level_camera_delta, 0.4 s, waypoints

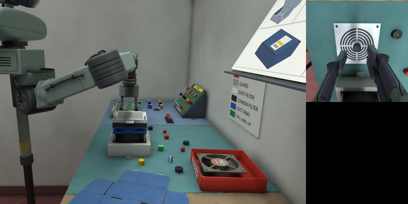R -100 289 1046, 0 100 0, 100 0 7, 42. Base. Camera 366, 1 21 98, 100 -3 0

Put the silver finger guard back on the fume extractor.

R499550502500500500500
